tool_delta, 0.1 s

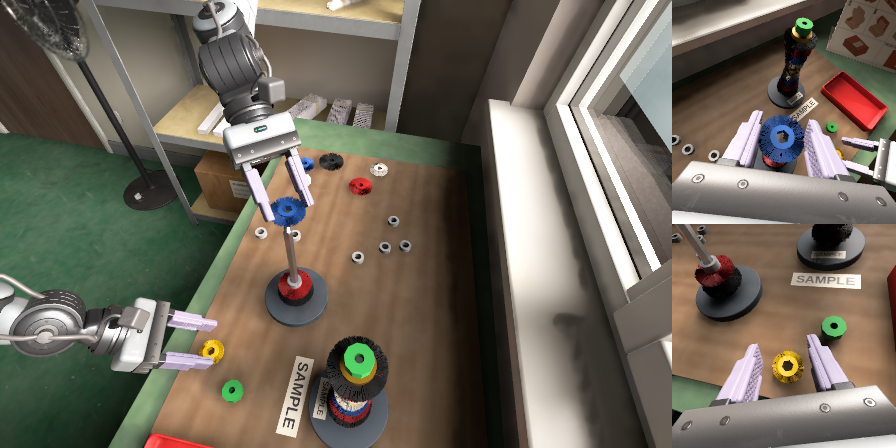R -207 556 197, 76 65 10, 13 0 -99, 53. L -62 347 320, 37 64 -67, -87 1 -48, 49. Base. Camera 615, 2 77 64, 100 -2 0

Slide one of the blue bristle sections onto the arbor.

R501499501500500500500 L503506505499500499490 B500500500
